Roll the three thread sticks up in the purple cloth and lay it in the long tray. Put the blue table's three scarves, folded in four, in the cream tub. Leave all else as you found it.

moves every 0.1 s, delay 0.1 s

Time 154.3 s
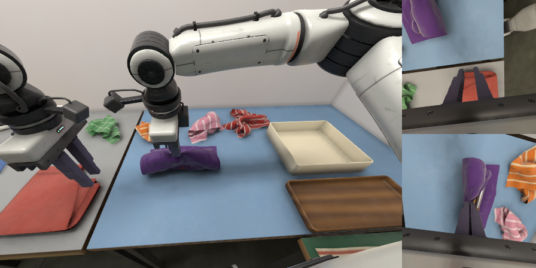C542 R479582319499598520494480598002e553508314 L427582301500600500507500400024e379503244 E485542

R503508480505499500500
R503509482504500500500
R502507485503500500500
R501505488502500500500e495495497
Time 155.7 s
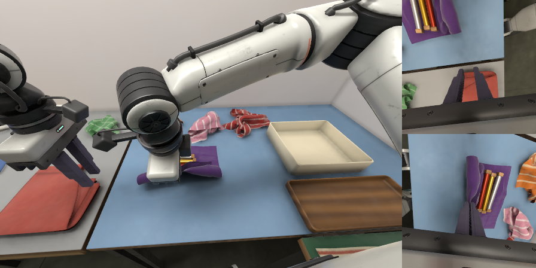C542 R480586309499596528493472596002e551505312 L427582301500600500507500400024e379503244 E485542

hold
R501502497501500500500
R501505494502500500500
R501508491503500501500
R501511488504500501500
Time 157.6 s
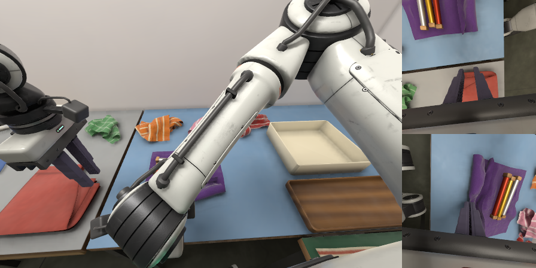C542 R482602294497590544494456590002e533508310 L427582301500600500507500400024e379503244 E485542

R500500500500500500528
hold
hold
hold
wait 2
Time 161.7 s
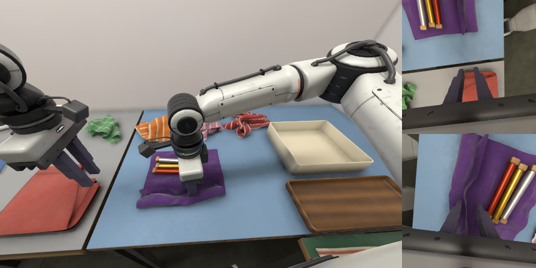C542 R489605307500600501482499598036e562523318 L427582301500600500507500400024e379503244 E485542

hold
R500500500499500500495
hold
R500500500500500500500
hold
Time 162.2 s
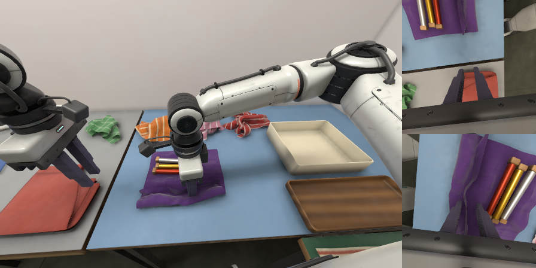C542 R489605307500600500482500598036e562523318 L427582301500600500507500400024e379503244 E485542

hold
hold
hold
hold
R500500500500500500495
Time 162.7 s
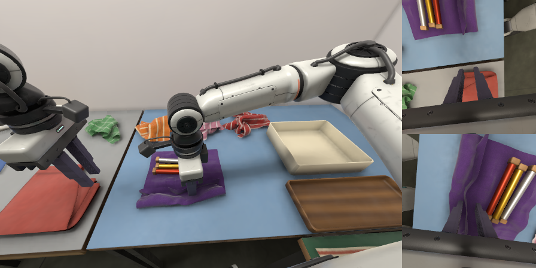C542 R489605307500600500482500598031e562523318 L427582301500600500507500400024e379503244 E485542

hold
R500500500500500500495
hold
R500500500500500500495
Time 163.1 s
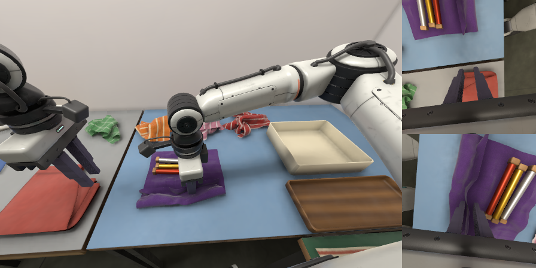C542 R489605307500600500482500598021e562523318 L427582301500600500507500400024e379503244 E485542

hold
R500500500500500500495
hold
R500500500500500500497
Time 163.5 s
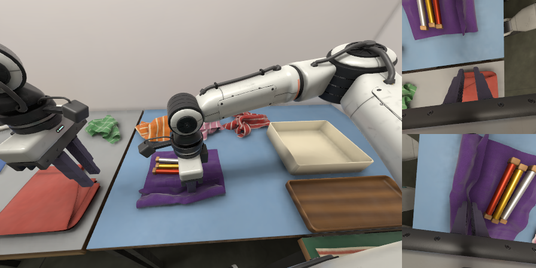C542 R489605307500600500482500598011e562523318 L427582301500600500507500400024e379503244 E485542

hold
R500500500500500500497
hold
hold
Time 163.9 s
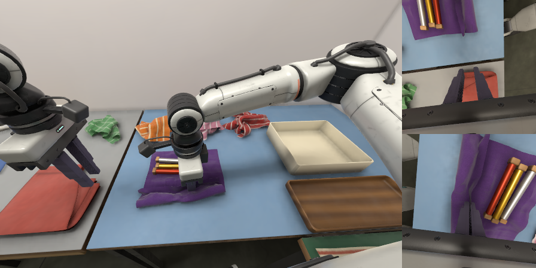C542 R489605307500600500482500598002e562523318 L427582301500600500507500400024e379503244 E485542

hold
hold
R500500500500500500505
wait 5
R500496499
R500492497
R501487496
R501483494
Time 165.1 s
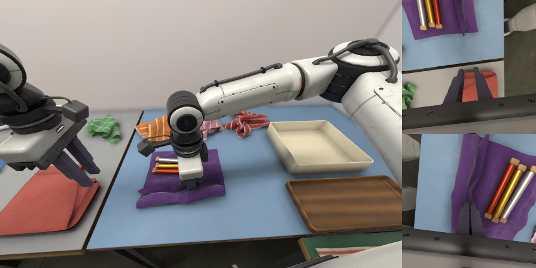C542 R489602306500600500482500598002e562521318 L427582301500600500507500400024e379503244 E485542

R500482490501500500500
R500483486502501500500e497484496
R500485481503502500500
R500488479503503500500
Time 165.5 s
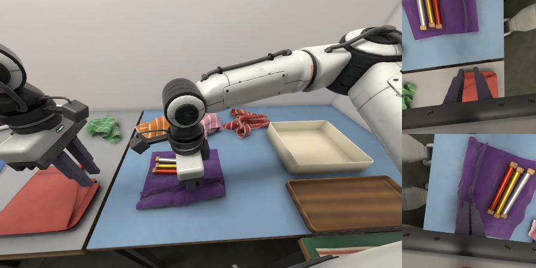C542 R489594301500600503483497598002e561515316 L427582301500600500507500400024e379503244 E485542

R501494478503503500500
R500499477504503500500
R500505477504503501500
R500510478503503501500
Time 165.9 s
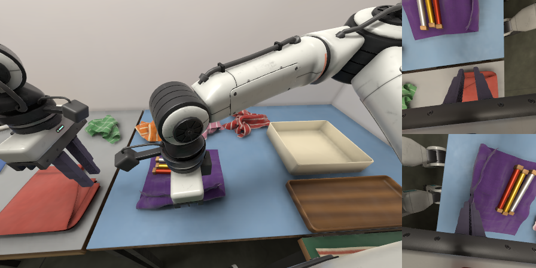C542 R490592291500600509487491599002e556511315 L427582301500600500507500400024e379503244 E485542

R501513480503503500500
R500515481503502500500
R500516485502502501500
R501516489
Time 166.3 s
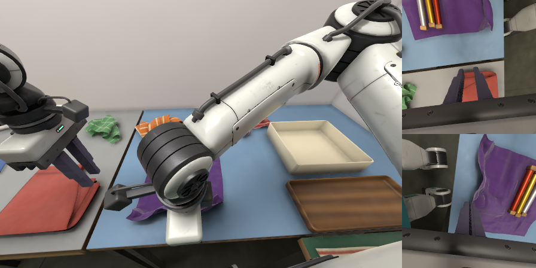C542 R490597283500599514491486599002e550511315 L427582301500600500507500400024e379503244 E485542

R501513492499501500500
R500509495
R500504498
R500501499
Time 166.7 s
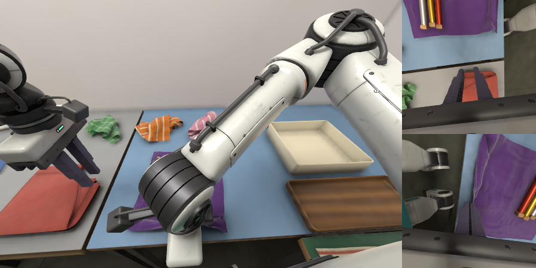C542 R490603279500599514493486599002e546514315 L427582301500600500507500400024e379503244 E485542

hold
hold
R500500500500500500522
hold
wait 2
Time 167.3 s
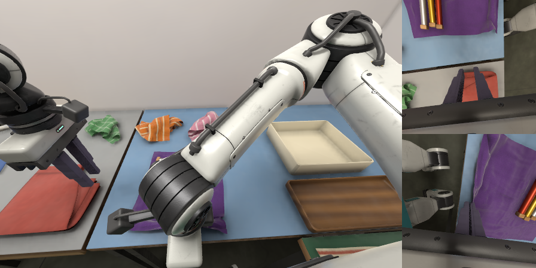C542 R490604279499599514493486599002e546514315 L427582301500600500507500400024e379503244 E485542

hold
hold
hold
hold
R500494501499500500526
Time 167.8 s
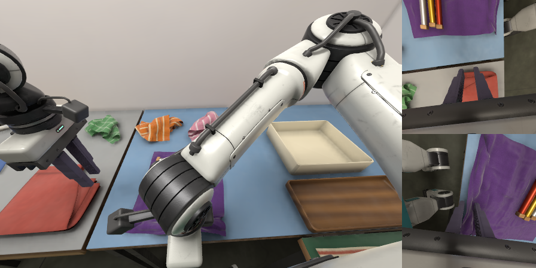C542 R490604279499599514493486599024e546514315 L427582301500600500507500400024e379503244 E485542

R499488501498500500500
R498484505496501500500e512493499
R497482511495501500500
R495483519496501500500
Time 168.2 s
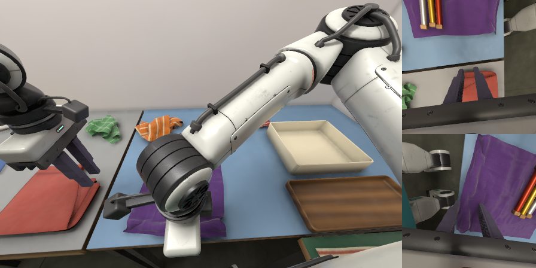C542 R489597282499600508494492599050e551512315 L427582301500600500507500400024e379503244 E485542

R492487526497502500500
R490490531497502500500
R490491533498502500500
R490491534498502500500
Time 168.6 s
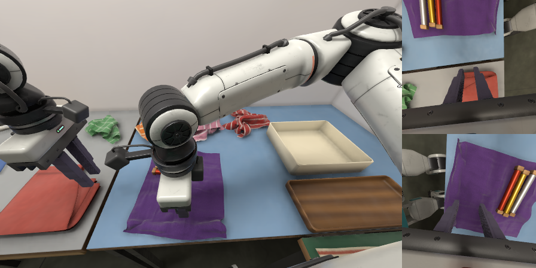C542 R485592295500600503497497600050e556514316 L427582301500600500507500400024e379503244 E485542

R489492534498501500500
R489495534499501500500e497503501
R489498533499502500500e494501500
R489503529500502500500
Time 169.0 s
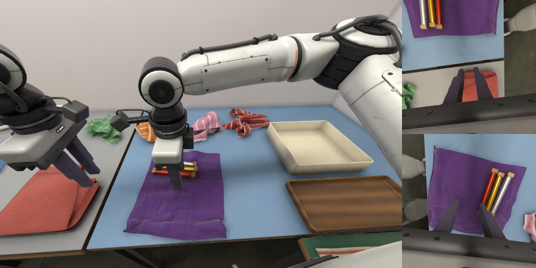C542 R480589310500600500499500600050e555515316 L427582301500600500507500400024e379503244 E485542

R490506525
R492506519501501500500
R494505513
hold
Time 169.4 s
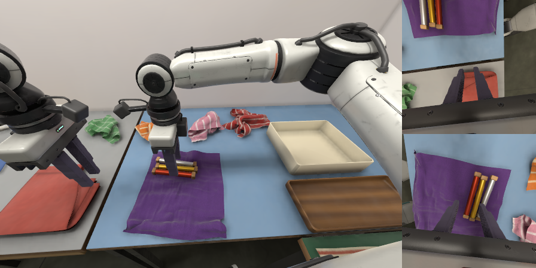C542 R477591318500600500500500600050e552517317 L427582301500600500507500400024e379503244 E485542

hold
R500500500
hold
R500500500500500500494
R499502501500501500500
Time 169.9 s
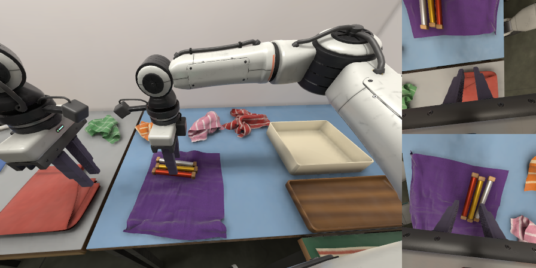C542 R476592319500600501501499600050e551518317 L427582301500600500507500400024e379503244 E485542

R499506501500503501500
R498510501500504501500
R498513502499504500500
R497514502499505500500
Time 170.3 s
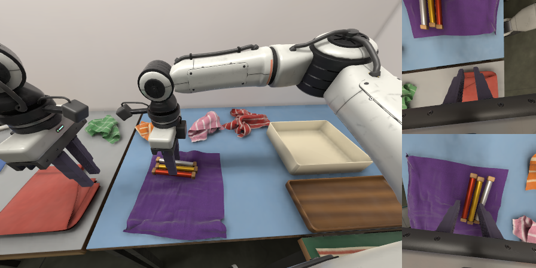C542 R476596320500600500506500600044e550520317 L427582301500600500507500400024e379503244 E485542

R497513502500505500500
R499511501
R500509500
hold
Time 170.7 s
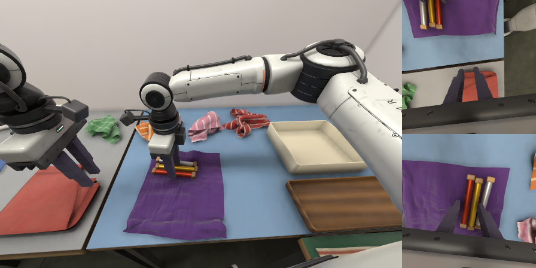C542 R475601320500600500510500599044e549523318 L427582301500600500507500400024e379503244 E485542

R500501500
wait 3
R500501499
R500502499
R500503498
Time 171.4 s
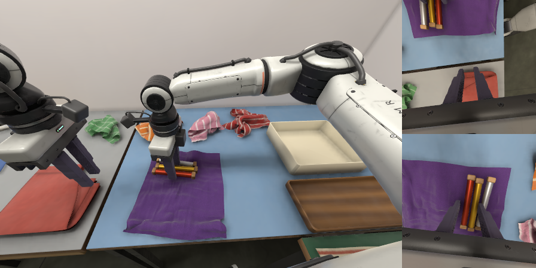C542 R475601320500600500510500599044e549523318 L427582301500600500507500400024e379503244 E485542

R499504497
R500506496
R500500500500500500500
R500500501499500500500
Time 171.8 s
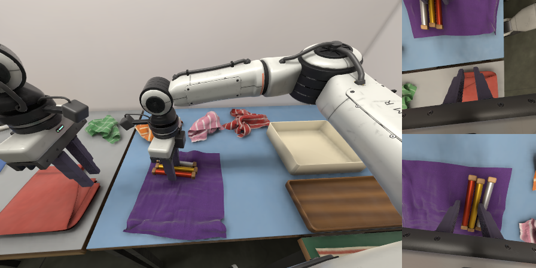C542 R475602320500600501510499599044e549523318 L427582301500600500507500400024e379503244 E485542

hold
hold
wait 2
R500500499
hold
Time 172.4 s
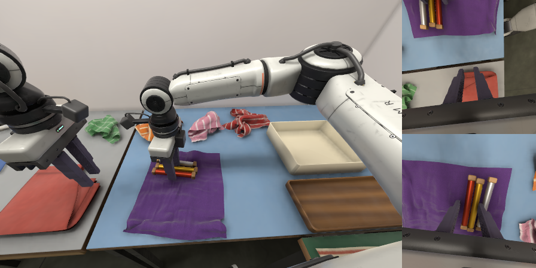C542 R475602320500600500510500599044e549523318 L427582301500600500507500400024e379503244 E485542

R500500498
R500500497
R500501496
R500502496499500500500
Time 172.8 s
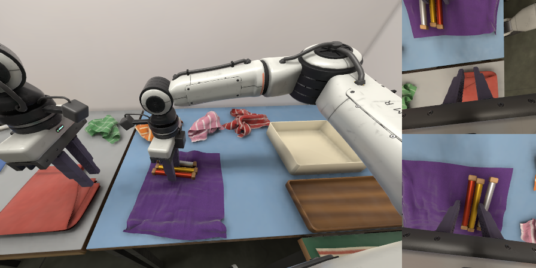C542 R475602319500600500510500599044e549523318 L427582301500600500507500400024e379503244 E485542

R500504496
R500505496
R500506495
R500508496
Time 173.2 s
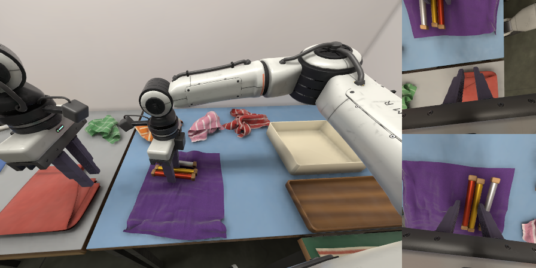C542 R474602318499600501510500599044e549523318 L427582301500600500507500400024e379503244 E485542

R500500500
hold
hold
R501500499500500500500
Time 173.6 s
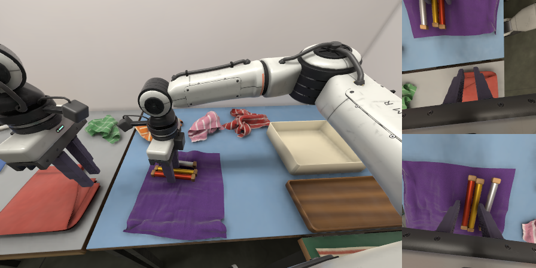C542 R474602317500600500510500599044e549523318 L427582301500600500507500400024e379503244 E485542

hold
hold
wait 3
R501501501
R501503502
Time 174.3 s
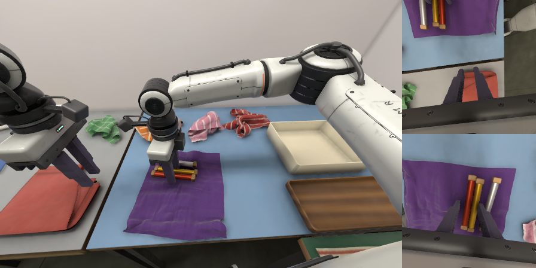C542 R475602317500600500510500599044e549523318 L427582301500600500507500400024e379503244 E485542

R501505502
R500506502
R500505501
R500504500
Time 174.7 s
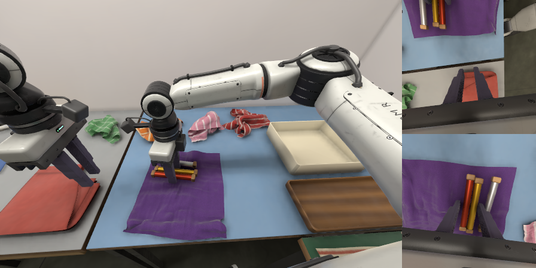C542 R475604318500600500510500599044e549524318 L427582301500600500507500400024e379503244 E485542

R500503500
hold
hold
R500500500499500500495
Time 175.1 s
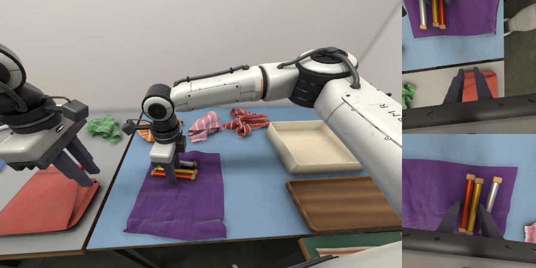C542 R475605318500600500510500599044e549525318 L427582301500600500507500400024e379503244 E485542

hold
hold
hold
R500500500501500500495
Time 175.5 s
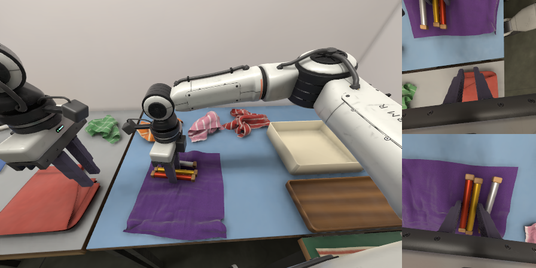C542 R475605318500600499510501599039e549525318 L427582301500600500507500400024e379503244 E485542

hold
R500500500500500500495
hold
hold
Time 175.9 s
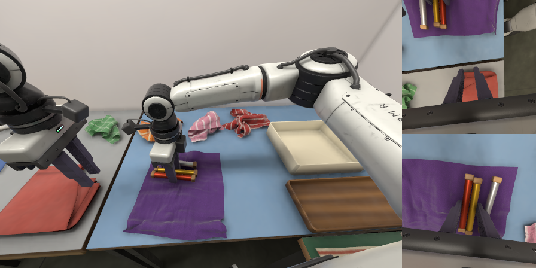C542 R475605318500600500510500599036e549525318 L427582301500600500507500400024e379503244 E485542

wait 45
R500497499
R501495498500499500500
R502493496
R504493494500499500500
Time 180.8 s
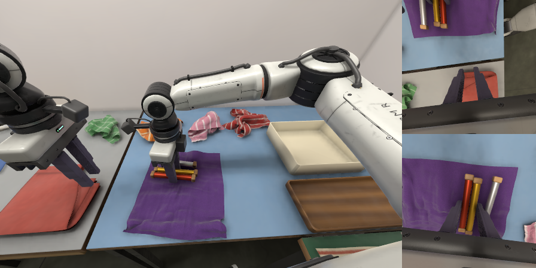C542 R475603317500600500509500600036e550524318 L427582301500600500507500400024e379503244 E485542

R507495491500498499500
R509497488500497499500
R510499487500497500500
R510501487500497500500
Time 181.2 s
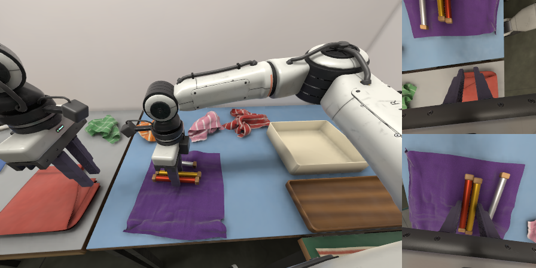C542 R479602312500600500506500600036e553523318 L427582301500600500507500400024e379503244 E485542

R508503489500497500500
R506505492
R503507496
R501506498e500500500
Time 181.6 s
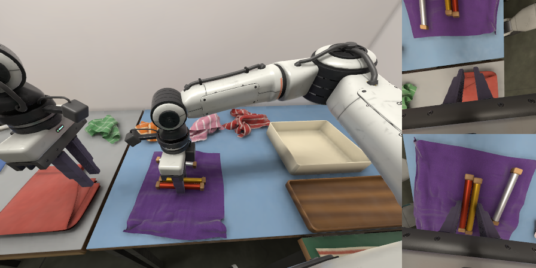C542 R482603309500600500503500600036e555524318 L427582301500600500507500400024e379503244 E485542

R500503499e500499500
Re500499500
R500500500
hold
hold
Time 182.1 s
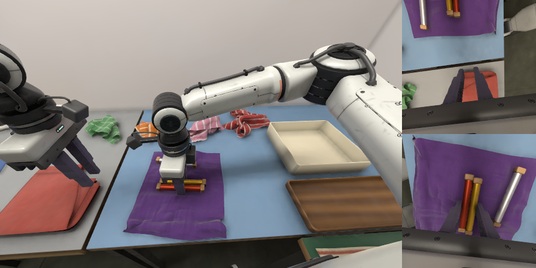C542 R482605308500600500503500600036e555524318 L427582301500600500507500400024e379503244 E485542

R500500500500500500510
R500500500500500500508
hold
hold
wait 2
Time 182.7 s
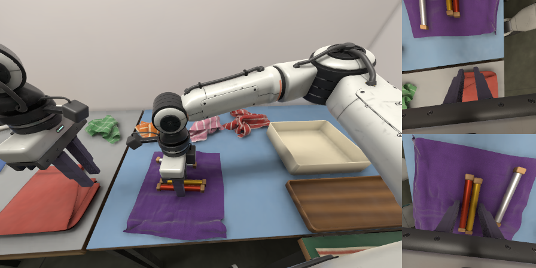C542 R482605308500600500503500600045e555524318 L427582301500600500507500400024e379503244 E485542

hold
hold
R500496501
R500491501
R499487502
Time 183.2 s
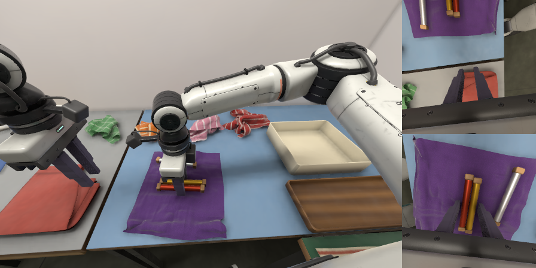C542 R482603309500600500503500600044e555523318 L427582301500600500507500400024e379503244 E485542

R499484504
R498485509500501500500
R495488514500502500500
R493492519500503500500
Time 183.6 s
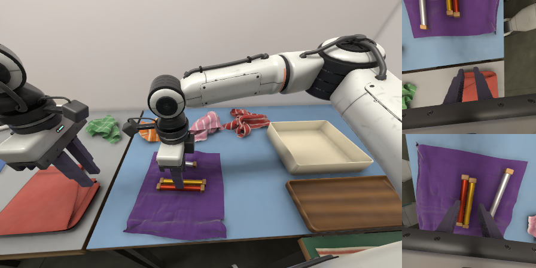C542 R481597313500600500504500600044e555521318 L427582301500600500507500400024e379503244 E485542

R492496523500503500500
R492498525500503500500e493501500
R492500524500503500500e492501500
R493502521500503500500e492502500
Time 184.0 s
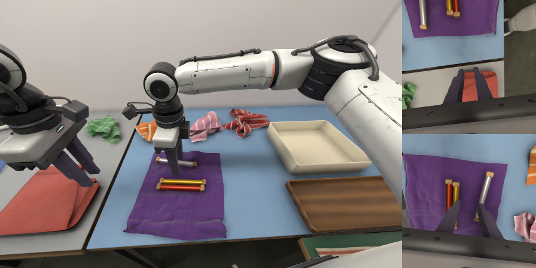C542 R477595323500600499509501600044e551521318 L427582301500600500507500400024e379503244 E485542

R494505517500503500500e493504500
R496505513e495503500
R497505508501501501500
R498503504
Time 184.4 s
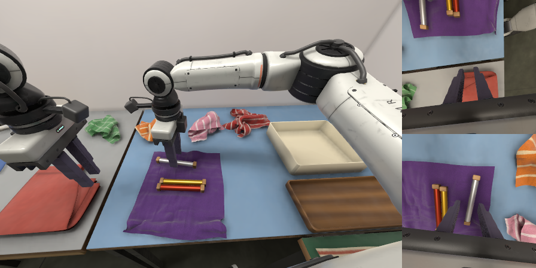C542 R475597329500600499512501599044e549523318 L427582301500600500507500400024e379503244 E485542

hold
hold
hold
R500502501500501500492
R500505501
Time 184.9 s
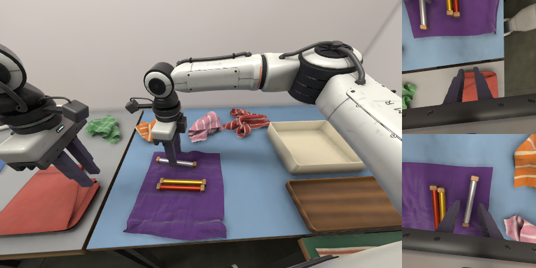C542 R475598329499600500513500599044e549523318 L427582301500600500507500400024e379503244 E485542

R500508501500501499500
R500510501500502499500
R500511501
R500510501
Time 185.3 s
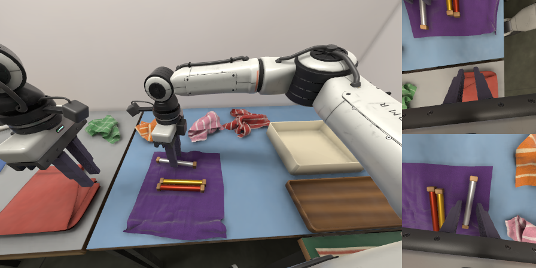C542 R475602330500600500515500599036e548525318 L427582301500600500507500400024e379503244 E485542

R500508500
R500506500
R500503500
R500501500
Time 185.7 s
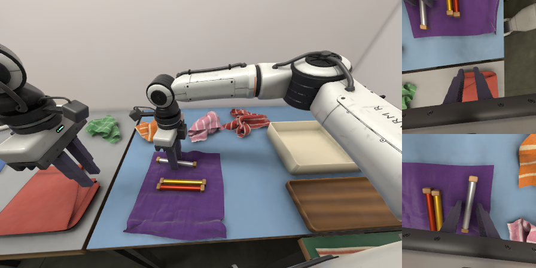C542 R475605330501600500515500599036e548527318 L427582301500600500507500400024e379503244 E485542

hold
hold
R500500500501501500495
hold
R500499500500500500500
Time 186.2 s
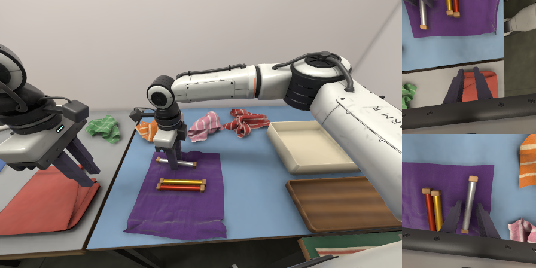C542 R475605330500600500516499599036e548527318 L427582301500600500507500400024e379503244 E485542

R500499500499500500495
hold
R500501500500500500495
hold
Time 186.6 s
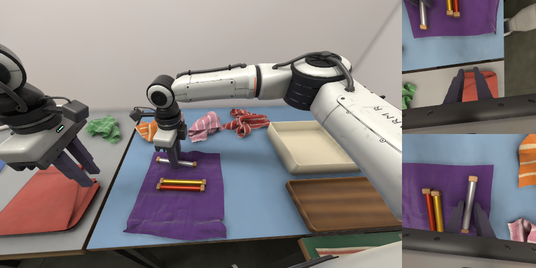C542 R475605330500600500516500599021e548527318 L427582301500600500507500400024e379503244 E485542

R500500500500500500495
hold
R500500500500500500495
hold
hold
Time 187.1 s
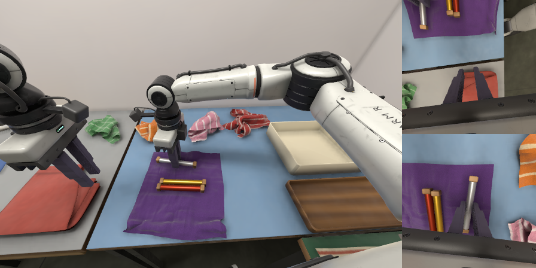C542 R475605330500600500516500599017e548527318 L427582301500600500507500400024e379503244 E485542

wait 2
R500497500
R500493499
R501489499
R502487498500499500500
R502486495
